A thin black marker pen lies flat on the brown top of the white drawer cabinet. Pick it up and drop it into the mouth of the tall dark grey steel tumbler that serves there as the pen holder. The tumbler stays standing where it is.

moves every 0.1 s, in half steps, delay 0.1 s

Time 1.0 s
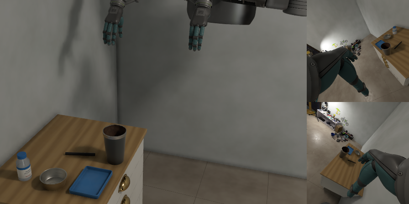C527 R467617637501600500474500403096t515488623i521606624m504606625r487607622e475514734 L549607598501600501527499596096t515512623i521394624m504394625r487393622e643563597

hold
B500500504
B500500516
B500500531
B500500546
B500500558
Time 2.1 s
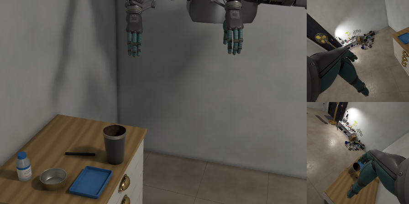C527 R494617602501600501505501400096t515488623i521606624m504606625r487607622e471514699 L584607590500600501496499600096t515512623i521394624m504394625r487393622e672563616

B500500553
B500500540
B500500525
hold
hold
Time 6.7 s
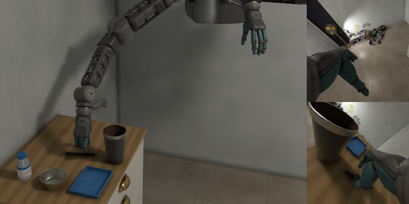C527 R444709557500600500498500400013t517527606i517567607m506543574r490540566e470610650 L601607590500600501480499598096t515512623i521394624m504394625r487393622e686563632

R504508503
R504510505
R502510504
R501512502
R503512501
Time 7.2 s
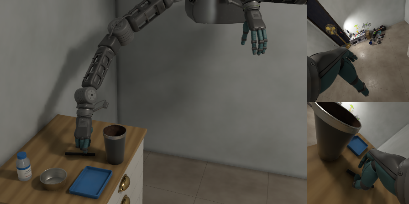C527 R445711558500600500498500400013t517527606i517567607m506543574r490540566e471612650 L601607590500600501480499598096t515512623i521394624m504394625r487393622e686563632

R503510501
R500510500
R500510500
R500510500
R498510501
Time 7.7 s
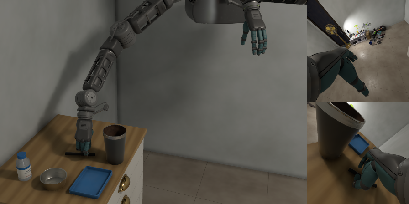C527 R445714558500600500499500400013t517527606i517567607m506543574r490540566e473614649 L602607590500600501480499598096t515512623i521394624m504394625r487393622e686563632

R500512500
R500512500
R500512500
R500512500
R500512500
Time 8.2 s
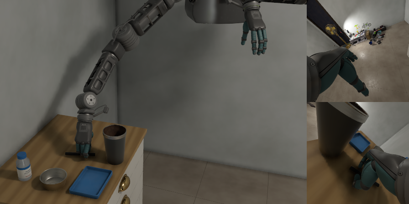C527 R445718558500600500499500400013t517527606i517567607m506543574r490540566e477617647 L601607590500600501480499598096t515512623i521394624m504394625r487393622e686563632

R497512499500502500500
R500512500
R500510500
R500500500
hold
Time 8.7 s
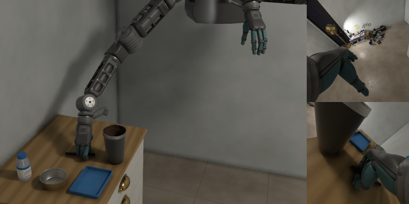C527 R445719558500600500498500400013t517527606i518567607m506543574r490540566e480619644 L601607590500600501480499598096t515512623i521394624m504394625r487393622e686563632

R501500502i499501501
hold
Ri500500501
hold
Rt500504501i500496501
Rt500505500i500495500
Ri500495500
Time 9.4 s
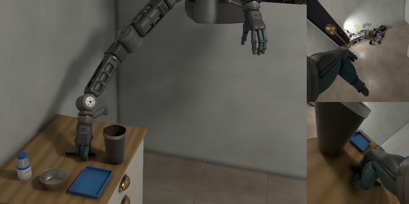C527 R445719558500600500498500400012t517528606i517566608m506543574r490540566e480618644 L601607590500600501480499598096t515512623i521394624m504394625r487393622e686563632

Ri500495500
Rt500501500i500495500
Rt500502500i500495500
Rt500503500i500495500
Rt500503500i500495500
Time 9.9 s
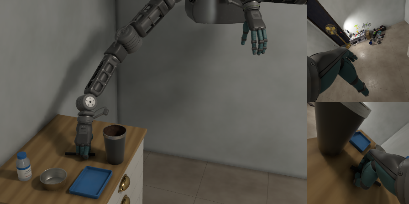C527 R445719558500600500498500400003t517533606i518558608m506543574r490540566e480618644 L601607590500600501480499598096t515512623i521394624m504394625r487393622e686563632

Rt500499500i500499500
R502502504t501502498i501498498m500500498r500500498
Ri501497498m500500497r500500497
R500494500t501504498i501496498m500500497r500500497
R499484498t500503499m500500497r500500497
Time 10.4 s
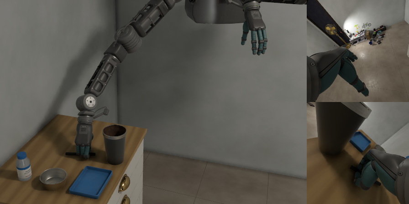C527 R445719558500600500498500400001t518534606i519557607m506543572r490540565e479618645 L601607590500600501480499598096t515512623i521394624m504394625r487393622e686563632

R499468498t500503499m500500497r500500497
R500452500m500500497r500500497
R500428500499498494500m500500497r500500497
R502408499499498485500
R504398498501500475500m500501498r500501498
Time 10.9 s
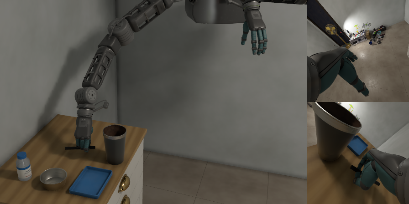C527 R445709558501600500498500400000t518534606i519556607m506543567r490540560e469610652 L602607590500600501480499598096t515512623i521394624m504394625r487393622e686563632

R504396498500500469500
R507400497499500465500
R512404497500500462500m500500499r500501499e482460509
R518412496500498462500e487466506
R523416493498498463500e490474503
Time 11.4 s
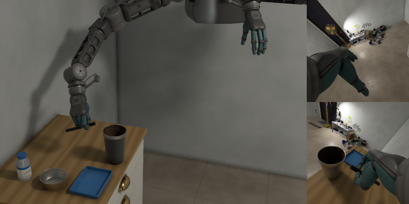C527 R447682558528596500498501400001t518534606i519556607m506544565r490542558e460597657 L601607590500600501480499598096t515512623i521394624m504394625r487393622e686563632

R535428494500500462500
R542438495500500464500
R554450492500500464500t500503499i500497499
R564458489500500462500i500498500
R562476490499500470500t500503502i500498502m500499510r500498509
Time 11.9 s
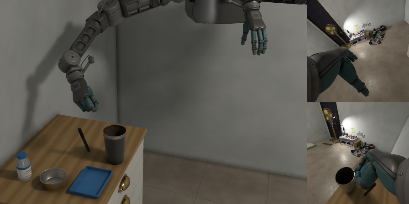C527 R458663556558581499498500400000t518537605i520553606m506544564r490542557e459592658 L601607590500600501480499598096t515512623i521394624m504394625r487393622e686563632

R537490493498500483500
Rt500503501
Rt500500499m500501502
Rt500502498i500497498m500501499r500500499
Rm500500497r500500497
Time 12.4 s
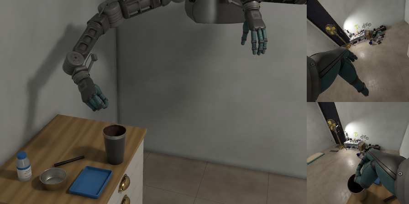C527 R467659554569572499498500400000t518539607i519552608m506543574r490540566e459594658 L601607590500600501480499598096t515512623i521394624m504394625r487393622e686563632

R497498499499498503500
R488492497497494508500t500498500i500503500m500500499r500500499
R478486495496490515500t500492501i499511500m500500502r500500502
R469482495493484523500t500488501i498515500r500500503
R462478494493480528500t500490502m500500502
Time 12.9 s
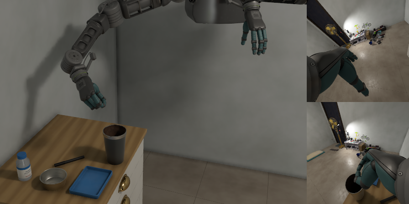C527 R463657553563577500504498400001t518534606i519558607m506543573r490540565e459593656 L601607590500600501480499598096t515512623i521394624m504394625r487393622e686563632

R459478493492480530500t500495500
R459480493493480532500
R460482495493478532500i500501500
R461482492492478530500
R461484492492478530500
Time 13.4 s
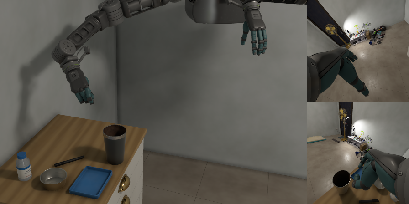C527 R453653552541591505522495403013t518527607i517567607m506543574r490540566e460591652 L601607590500600501480499598096t515512623i521394624m504394625r487393622e686563632

R462486494492480530500
R460486495492480530500
R461488497492480530500
R466490494493482528500
R471492496495484522500
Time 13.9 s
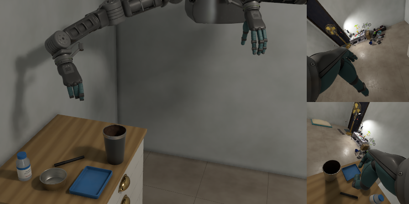C527 R440649550511599502544497410013t518527607i517567608m506543574r490540566e462589647 L601607590500600501480499598096t515512623i521394624m504394625r487393622e686563632

R479494497496488515500
R486496498496492511500
R493498499499496507500
hold
hold
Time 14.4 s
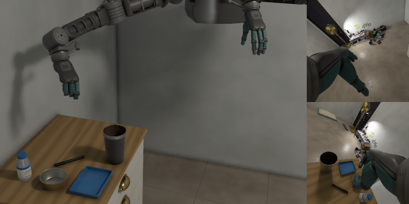C527 R436648549500600500551500414013t518527607i517567608m506543574r490540566e463589646 L601607590500600501480499598096t515512623i521394624m504394625r487393622e686563632

hold
R500504500 L500502500
R500510500e498506501 L500510500e500510500
R500518500e498516501 L500520500e500520500
R500528500e498526501 L500528500e500528500
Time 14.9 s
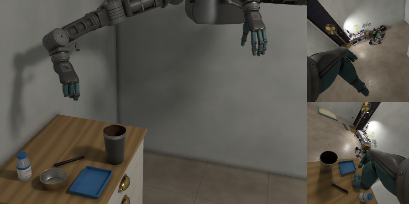C527 R436650549500600500551500414013t518527607i517567608m506543574r490540566e463589646 L601609590500600501480499598096t515512623i521394624m504394625r487393622e686564632

R500534500e500536500 L500534500e500536500
R500544500e500544500 L500544500e500544500
R501552502e502548499 L500550500e500548500
R500552500e502546499 L500552500e500548500
R500548500e502544499 L500548500e500546500
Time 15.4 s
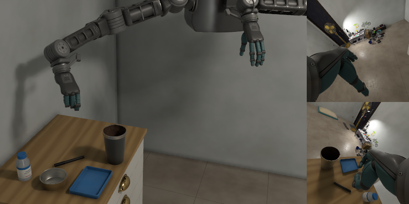C527 R436662549500600500551500414013t518527607i517567608m506543574r490540566e463602645 L601621590500600501480499598096t515512623i521394624m504394625r487393622e686577632

R500544500e500542500 L500544500e500542500
R500542500e500542500 L500542500e500540500
R500542500e500544500 L500544500e500542500
R500540500e500542500 L500540500e500542500
R500538500e500540500 L500538500e500540500
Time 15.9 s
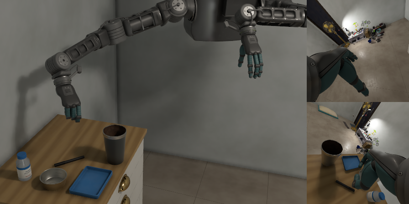C527 R436673549500600500551500414013t518527607i517567608m506543574r490540566e463611645 L601632590500600501480499598096t515512623i521394624m504394625r487393622e686586632

R500542500e500540500 L500540500e500540500
R502542499e500540500 L500542500e500540500
R500540500e500540500 L501540502e500540500
R500540500e500540500 L500540500e500542500
R500536500e498538501 L500536500e500538500
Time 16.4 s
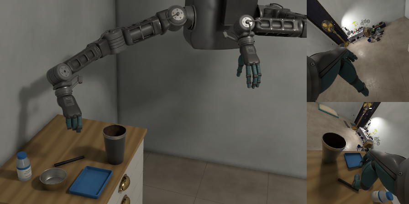C527 R436684549500600500551500414013t518527607i517567608m506543574r490540566e463622645 L602643590500600501480499598096t515512623i521394624m504394625r487393622e686597632

R500538500e498540501 L500538500e500538500
R500544500e500544500 L500544500e500544500
R500544500e500544500 L500544500e500544500
R500544500e500544500 L500544500e500544500
R499544498e500544500 L500544500e500544500
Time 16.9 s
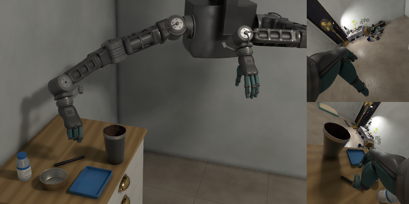C527 R436695549500600500551500414013t518527607i517567608m506543574r490540566e463633645 L602654590500600501480499598096t515512623i521394624m504394625r487393622e686608632

R500546500e500546500 L500546500e500546500
R500544500e500546500 L500544500e500546500
R500544500e500546500 L500544500e500546500
R500542500e500544500 L500544500e500544500
R500538500e499540503 L500538500e500540500
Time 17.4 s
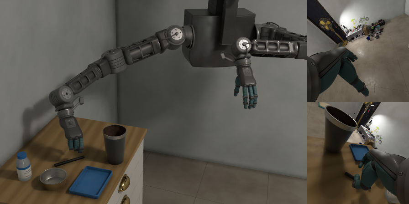C527 R436707549500600500551500414013t518527607i517567608m506543574r490540566e463645645 L602666590500600501480499598096t515512623i521394624m504394625r487393622e686620632

R500530500e497536504 L500530500e500536500
R500520500e496526502 L500520500e501526497
R500510500 L500510500
hold
hold
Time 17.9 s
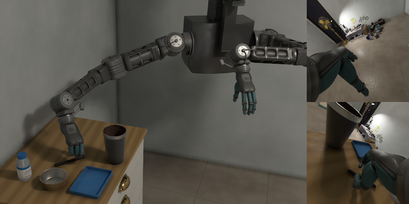C527 R436713549500600500551500414013t518527607i517567608m506543574r490540566e462653646 L602672590500600501480499598096t515512623i521394624m504394625r487393622e686628632

hold
hold
R498504501
R497506499
R500508500500498500500
R500510500
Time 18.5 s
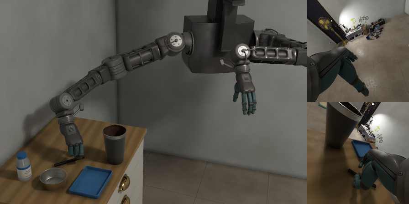C527 R435714549500600500552500414013t518527607i517567608m506543574r490540566e463654645 L602672590500600501480499598096t515512623i521394624m504394625r487393622e686628632

R500510500
R500508500
R498510501
R498512501
R500512500
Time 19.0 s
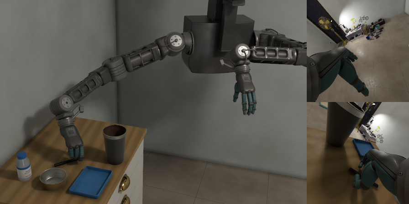C527 R435716549500600500552500415013t518527607i517567608m506543574r490540566e464655644 L602672590500600501480499598096t515512623i521394624m504394625r487393622e686628632

R500512500
R500512500
R500512500
R500512500
R500512500
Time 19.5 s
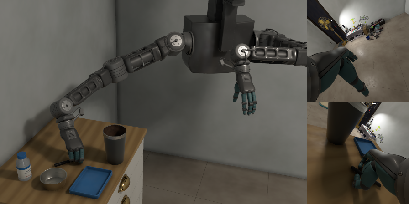C527 R435719549500600500552500415013t518527607i517567607m506543574r490540566e464656644 L602672590500600501480499598096t515512623i521394624m504394625r487393622e686628632

R500500500
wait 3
Ri500500501
hold
Rt500505500i500496501
Ri500495500
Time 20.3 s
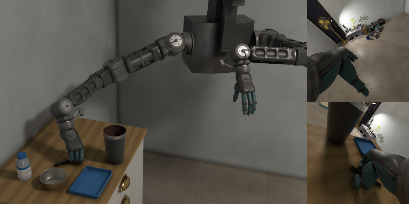C527 R435719549500600500552500415013t518527607i518567608m506543574r490540566e465656643 L601672590500600501480499598096t515512623i521394624m504394625r487393622e686628632

Ri501495500
Rt500502500i501495500
Ri501495500
R500500500499498498500t500502500i500495500
Rt500503500i500495500
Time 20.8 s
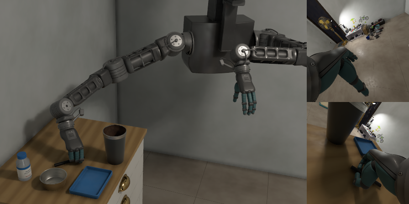C527 R435719549500600500552500415003t518533607i519559608m506543574r490540566e465656643 L602672590500600501480499598096t515512623i521394624m504394625r487393622e686628632

R500502500500500500500t500499499i500499499
R500502500t500502498i500498498m500500499r500500498
Ri501497498m500500497r500500497
Rt500504499r500500497
R500492500m500500497r500500497
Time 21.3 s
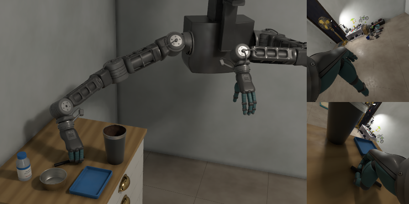C527 R435719549500600500553500415002t517534606i519557607m507543573r490540564e465656643 L602672590500600501480499598096t515512623i521394624m504394625r487393622e686628632

R501486502i500496499m500500497r500500497
R500478500m500500497r500500497
R500474500t501504498m500500497r500501497
R500470500
R500470500t501504498i501496498m500500497r500501498
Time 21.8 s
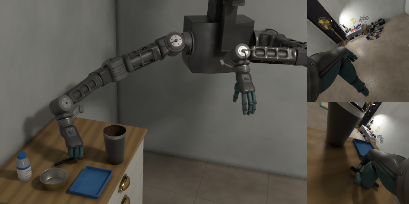C527 R435715549500600500553500415001t517534606i519556608m507544568r490540559e464654644 L602672590500600501480499598096t515512623i521394624m504394625r487393622e686628632

R500480500
R502492499
hold
hold
R498480501499502498500
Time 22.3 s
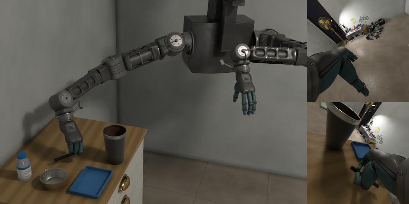C527 R436711549500600500553500415001t518534606i519556608m507544565r490541558e463653645 L602672590500600501480499598096t515512623i521394624m504394625r487393622e686628632

R498460501499506494500
R496440502501514484500
R498428501501520475500
R500422500500524473500
R500424500500524473500
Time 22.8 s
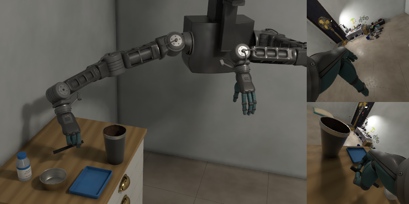C527 R435699549511599500544495410001t518534606i519556608m507544565r490541558e461649646 L602672590500600501480499598096t515512623i521394624m504394625r487393622e686628632

R503428501500524473500
R507430501500524473500
R513434500500524473500
R517438498499524471500
R521442497499524471500
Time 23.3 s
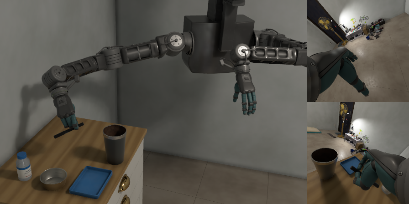C527 R438680549534594495520488403001t518534606i519556608m507544565r490541558e458644651 L602672590500600501480499598096t515512623i521394624m504394625r487393622e686628632

R527444496500524473500
R534448497500522473500
R542454495500522473500e491418536
R547462493499524471500e496432538
R553468494499526471500e497450539
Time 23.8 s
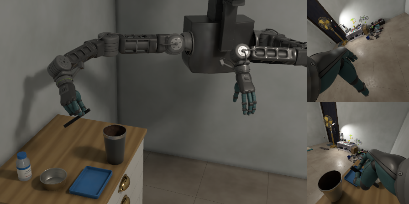C527 R446665548554583486495487401001t518534606i519556608m507544565r490541558e455628661 L601672590500600501480499598096t515512623i521394624m504394625r487393622e686628632

R560476495501526470500e497466539
R571482495502524472500e498476537
R581490492500524473500e496490533
R589498490500524473500e496498529
R598504490500522473500e497502521
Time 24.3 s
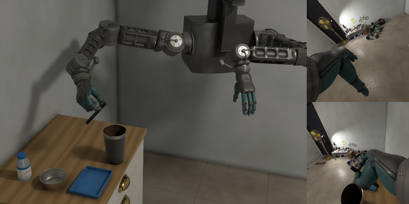C527 R467658545570565471467493406001t518534606i519556608m507544565r490541558e454619672 L601672590500600501480499598096t515512623i521394624m504394625r487393622e686628632

R599510490499520476500e500496509
R583510488499516480500e503490496
R558508492500510487500
R529504495499506494500
R510502497
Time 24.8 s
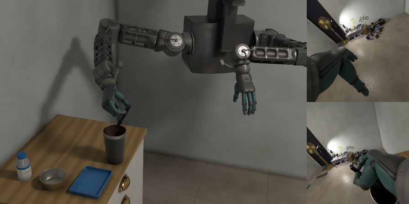C527 R487659542575553460453500411001t518534606i519556608m507544565r490541558e454617672 L602672590500600501480499598096t515512623i521394624m504394625r487393622e686628632

R502500499500500500500
R500500500
R496502502
R488516503
R477532507
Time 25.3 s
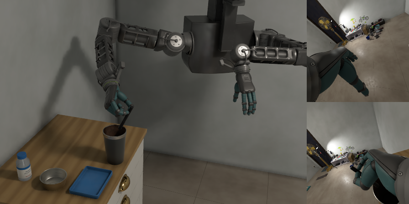C527 R488660542575552460453500412001t518534606i519556608m507544565r490541558e454618672 L602672590500600501480499598096t515512623i521394624m504394625r487393622e686628632

R469550513
R465562515
R473556513t500503499i501495497m500501499r500501500e494538510
R482540509e495530509
R491520504
